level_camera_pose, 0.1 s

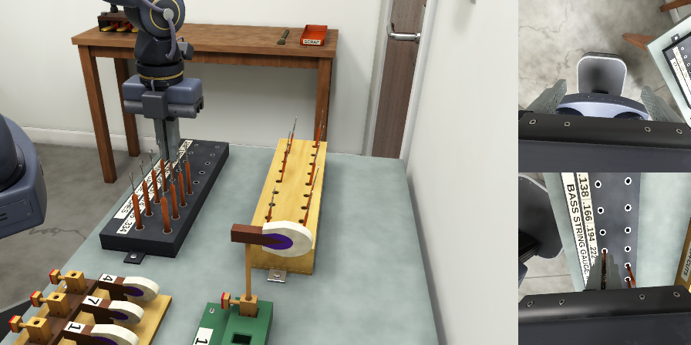R -145 338 655, 0 100 0, 98 0 -18, 4. L -317 132 962, 0 100 0, 63 0 -78, 110. Camera 417, 0 50 87, 100 0 0
R464584414500600500598500482004 L421533490500600500563500422110

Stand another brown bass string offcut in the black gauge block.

R464586414500600500598500482000
